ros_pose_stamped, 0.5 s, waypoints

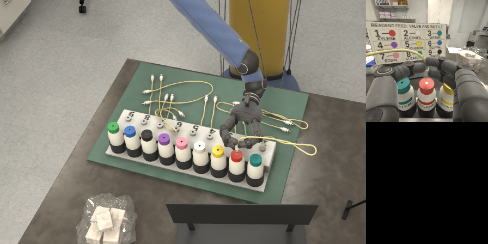R 1111 -76 203, 97 -22 -9, -23 -97 -5, 0, tips 0 -14 158, 15 5 161, -15 13 161. Base. Camera 2120 -38 1548, -63 -13 -77, -10 99 -8
pose: {position: {x: 1.1106, y: -0.0763, z: 0.2028}, orientation: {x: 0.731, y: -0.101, z: 0.672, w: 0.060}}
gripper: {position: 0.0004}
thumb: {thumb_x: 0.0000, thumb_y: -0.0137, thumb_z: 0.1583}
index: {index_x: 0.0152, index_y: 0.0053, index_z: 0.1614}
middle: {middle_x: -0.0152, middle_y: 0.0132, middle_z: 0.1608}
base: {forward: 0.0000, left: 0.0000, turn_left: 0.000}

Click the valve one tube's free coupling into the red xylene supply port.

pose: {position: {x: 1.1101, y: -0.0787, z: 0.1877}, orientation: {x: 0.756, y: -0.094, z: 0.644, w: 0.067}}
gripper: {position: 0.0000}
thumb: {thumb_x: 0.0000, thumb_y: -0.0074, thumb_z: 0.1552}
index: {index_x: 0.0152, index_y: -0.0010, index_z: 0.1571}
middle: {middle_x: -0.0152, middle_y: 0.0060, middle_z: 0.1575}
base: {forward: -0.0002, left: 0.0002, turn_left: 0.000}
